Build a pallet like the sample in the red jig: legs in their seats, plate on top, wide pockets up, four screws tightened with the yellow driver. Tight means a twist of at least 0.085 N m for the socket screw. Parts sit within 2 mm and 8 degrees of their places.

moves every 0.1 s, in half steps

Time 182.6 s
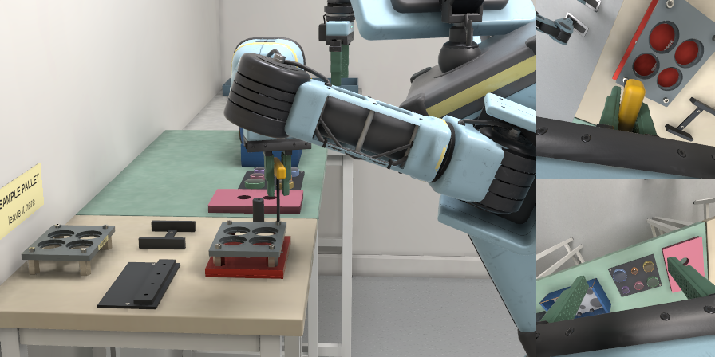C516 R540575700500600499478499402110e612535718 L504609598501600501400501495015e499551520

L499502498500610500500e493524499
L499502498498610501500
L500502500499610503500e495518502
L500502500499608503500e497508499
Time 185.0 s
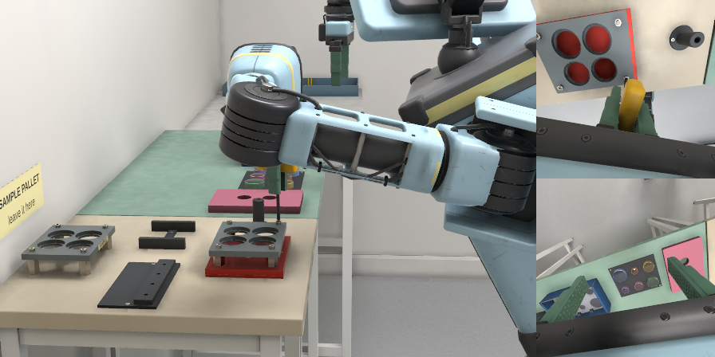C516 R540575700500600499478499402110e612535718 L504607598501600501542499591015e497560521

L500498500500402500500e505478498
L500498500500386500500
L500498500500382500500e507474497
L500500500499388498500
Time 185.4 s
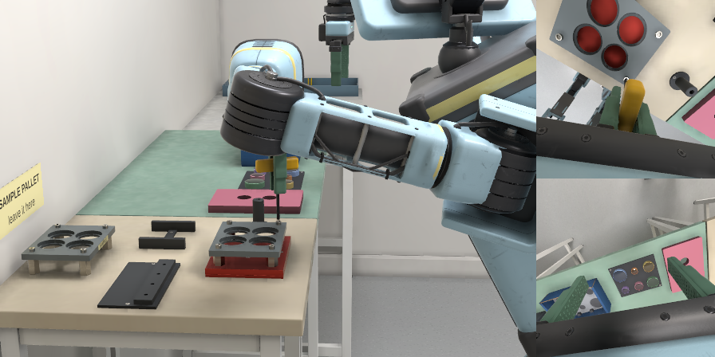C516 R540575700500600499478499402110e612535718 L504607597501600501464499593015e498555520

L500498500499394498500
L501500502500394500500
L501498502500388500500
L500498500500382500500
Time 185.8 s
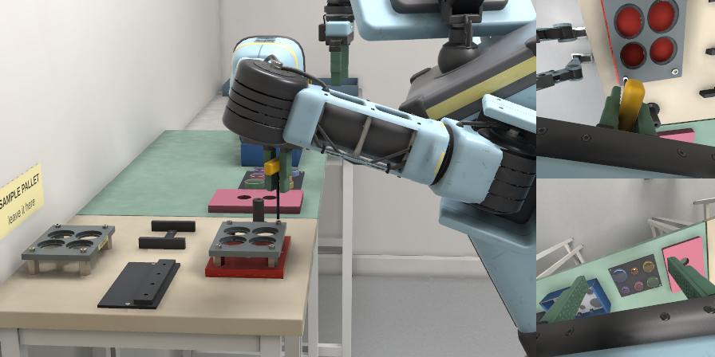C516 R540575700500600499478499402110e612535718 L504607598500600501407500537015e499552520

L500498500500382500500e509474500
L500500500500382500500
L500500500502382499500e512470503
L500500500501382497500
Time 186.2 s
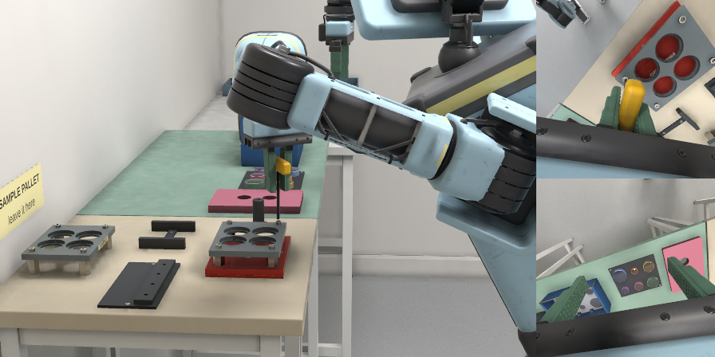C516 R540575700500600499478499402110e612535718 L504607598500600500413500451015e501547520

L500496500502382499500e514470502
L500498500500382500500
L500498500500382500500e516468506
L500498500500382500500
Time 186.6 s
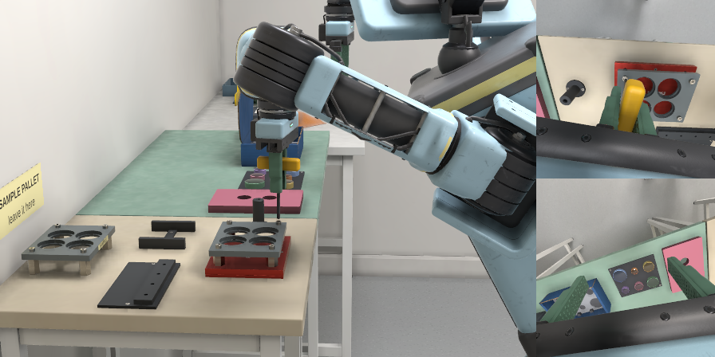C516 R540575700500600499478499402110e612535718 L504607598500600500483500401015e504540521

L500498500502382499500e519466507
L500500500502382499500
L500498500502382499500e522464510
L500500500500412500500
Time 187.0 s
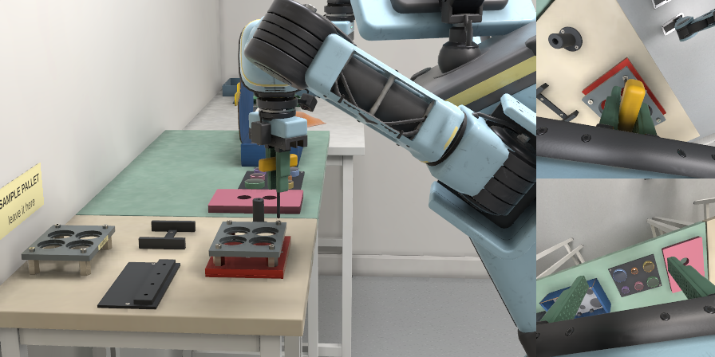C516 R540575700500600499478499402110e612535718 L504607598500600500557500418015e508533523

L500498500500460500500
L500500500
hold
hold
L500502500
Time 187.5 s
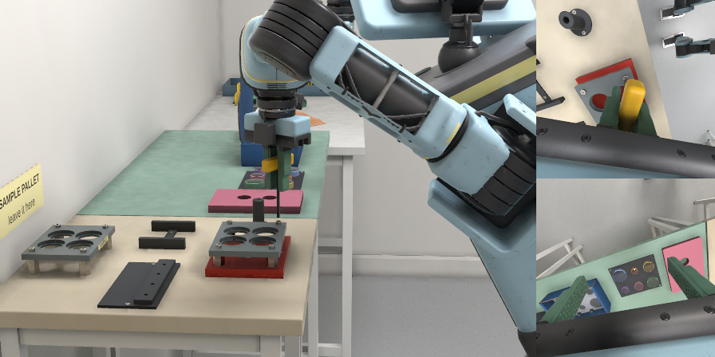C516 R540575700500600499478499402110e612535718 L504606598501600500578499437015e509531523

L498506501
L498510501
L501512502
L500510500500528500500
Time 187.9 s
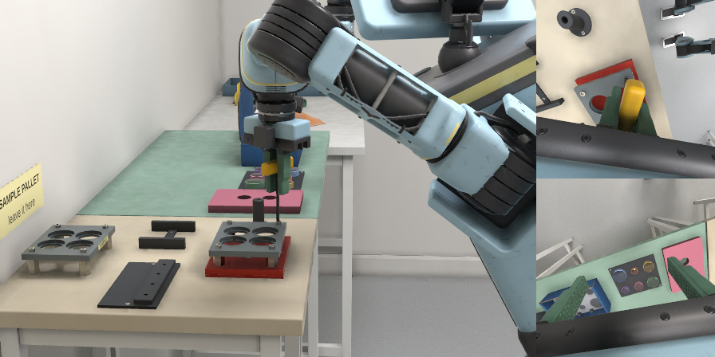C516 R540575700500600499478499402110e612535718 L504608598501600500578499437015e509532524

L500506500500574500500e486524493
L500502500500602500500
L500502500500610500500e481532493
L500502500500612500500
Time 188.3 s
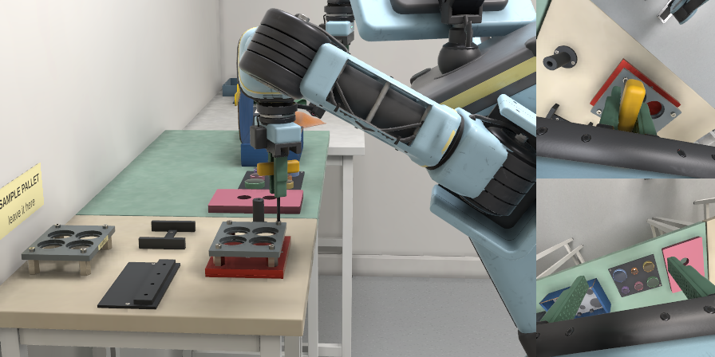C516 R540575700500600499478499402110e612535718 L504609598501600500522500402015e505538522

L499502498500612500500e484530494
L499502498500610500500
L500502500500610500500e488526497
L500502500499612503500
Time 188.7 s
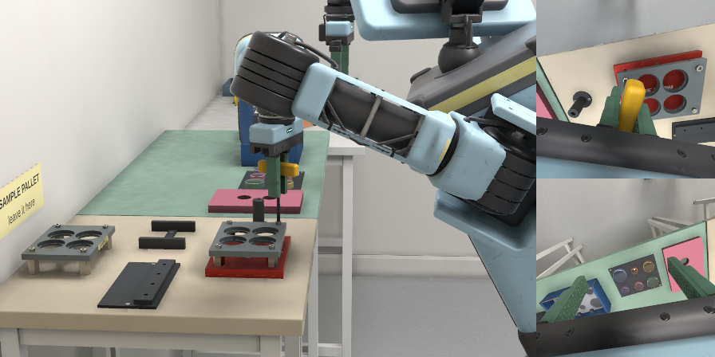C516 R540575700500600499478499402110e612535718 L504609598501600500442501418015e502544521

L499502498499612503500
L499502498500612500500e489526496
L499502498500612500500
L499502498498610501500
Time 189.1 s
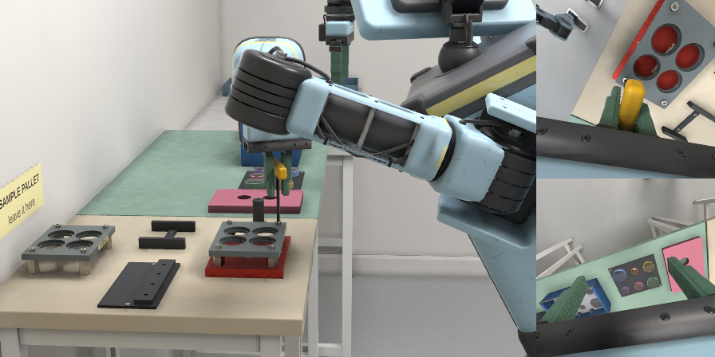C516 R540575700500600499478499402110e612535718 L504609598501600501401501489015e500550520

L499502498499612503500e494520505
L500502500498612501500
L499502498498612501500
L499502498500612500500e495518498
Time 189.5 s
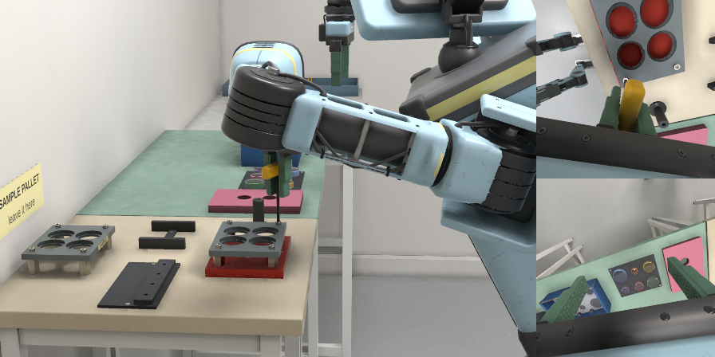C516 R540575700500600499478499402110e612535718 L504609598501600500425500566015e498556521

L499502498501610502500
L500502500499610503500
L500502500498612501500e495520502
L497502499500612500500
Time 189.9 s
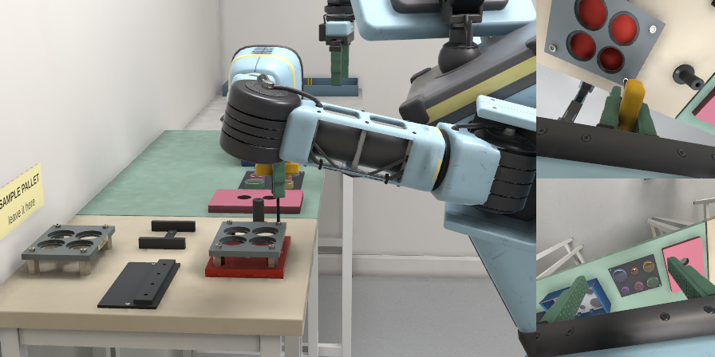C516 R540575700500600499478499402110e612535718 L504609598501600501499499600015e497560521

L499502498500612500500e496516502
L499502498501612502500
L499502498499612503500
L499502498498604501500e497512503
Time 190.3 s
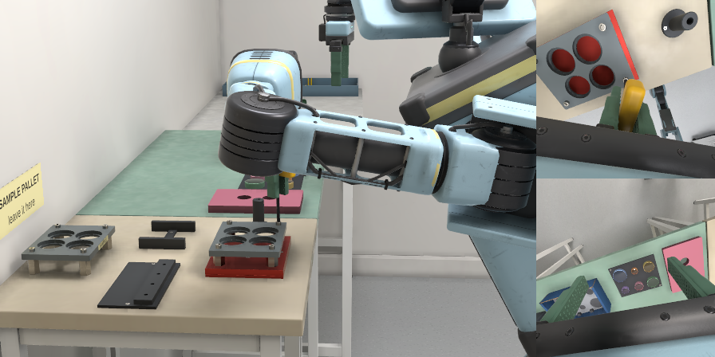C516 R540575700500600499478499402110e612535718 L504609598501600501574499567015e496564521

L499502498498592501500
L499502498498574501500
L499502498498554501500
L499502498500532500500
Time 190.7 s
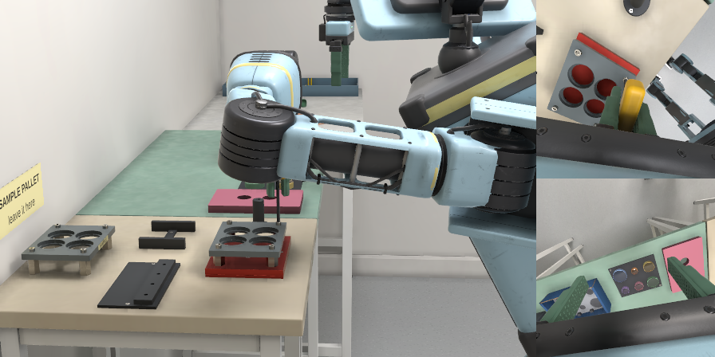C516 R540575700500600499478499402110e612535718 L504609598501600501598499518015e495566522

L499502498500514500500
hold
hold
L499500498498488501500
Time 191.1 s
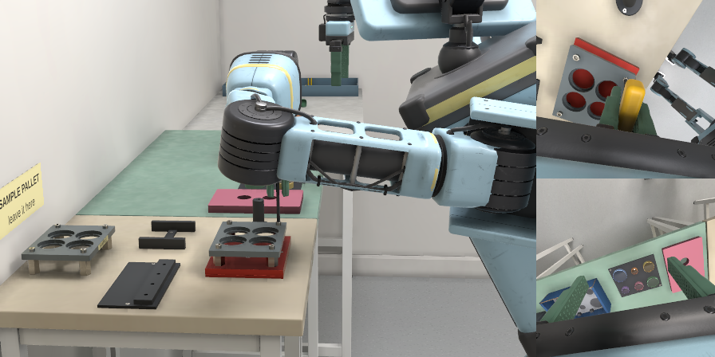C516 R540575700500600499478499402110e612535718 L504609598501600501599499512015e495567521

L499498498498480501500e502488499
L499490498498484501500
L499480498498484501500
L500476500500450500500
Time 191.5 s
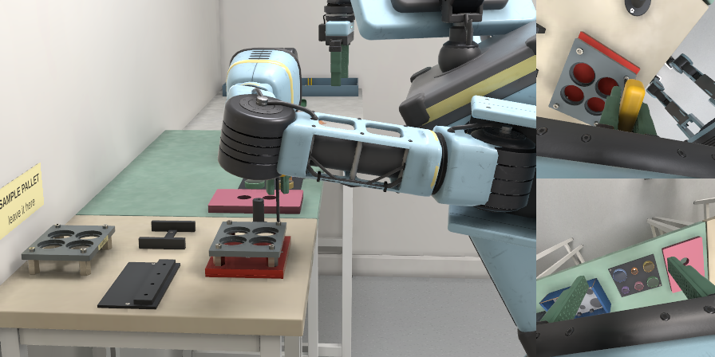C516 R540575700500600499478499402110e612535718 L504608598501600500597499523015e496564522

L499476503500408500500e505474502
L498478505499388498500e508464503
L497478512500384500500e509464509
L495482522500384500500e508468518
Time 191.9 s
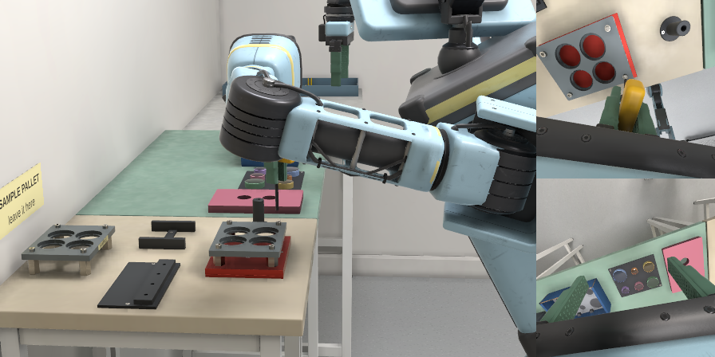C516 R540575700500600499478499402110e612535718 L504602599501600500553499585015e497558523

L492488530500384500500e508472527
L490496535500384500500e508476532
L489498538500384500500e509478533
L487498539500384500500e509480535
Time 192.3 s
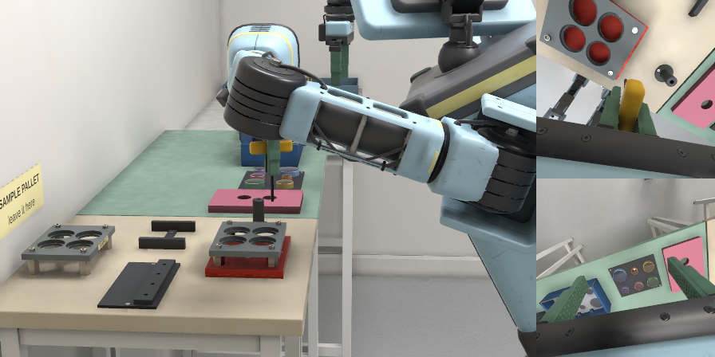C516 R540575700500600499478499402110e612535718 L502601606501600500469500595015e499552529

L488500541502384499500e510482537
L490500540500384500500e513478538
L490498540500384500500e516476539
L488498541500384500500e517478536
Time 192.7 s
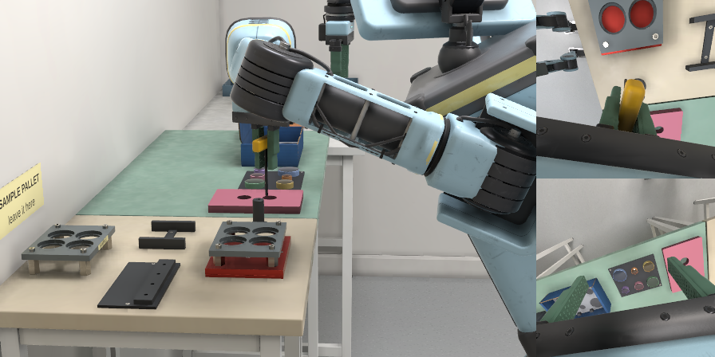C516 R540575700500600499478499402110e612535718 L499601614501600500412501547015e502547538

L490500540500384500500e517482538
L491500537500384500500e517482538
L490500535500384500500e518484536
L491502533500384500500e519484533
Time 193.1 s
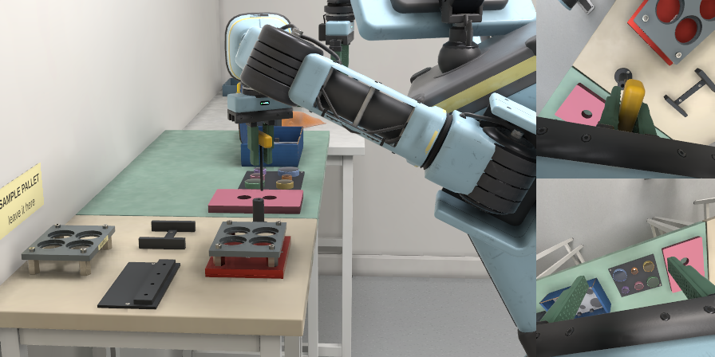C516 R540575700500600499478499402110e612535718 L497601623501600500412501452015e505544547

L493508527500384500500e516490530
L494512520501384502500e514488522
L496514511501392502500e513486514
L498510505502432499500e507492506
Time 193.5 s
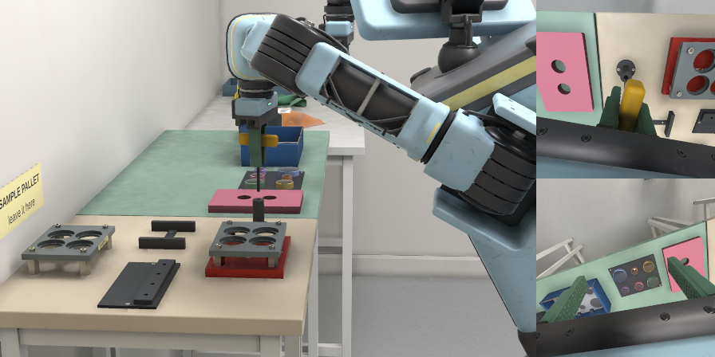C516 R540575700500600499478499402110e612535718 L495603628500600500478500402015e509541552

L499502503502476499500
L500500500500496500500
hold
hold
L501506497
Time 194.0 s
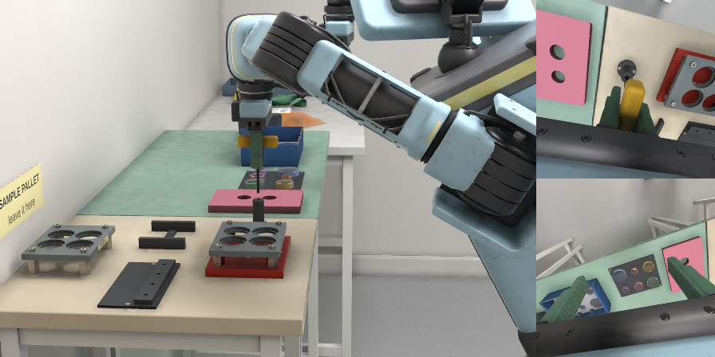C516 R540575700500600499478499402110e612535718 L495604628500600500489500401015e509541552

L500512496
L498516496
L499516498
L500522500
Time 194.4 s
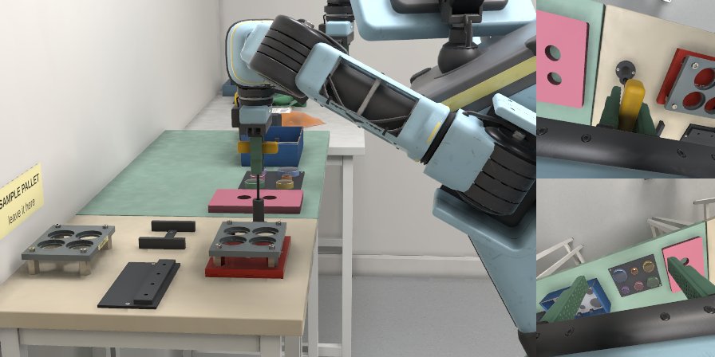C516 R540575700500600499478499402110e612535718 L495607627501600500489500401015e508542552

L500528500
L500536500
L498540501
L500540500
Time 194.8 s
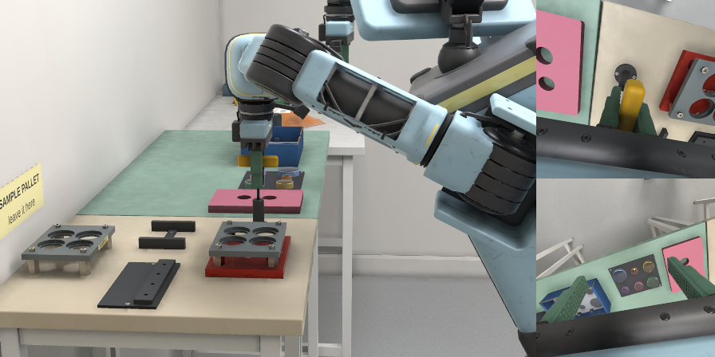C516 R540575700500600499478499402110e612535718 L495614627501600500489500401015e507545552

L500534500e496510502
L500518500e499504503
L500506500e501500502
hold
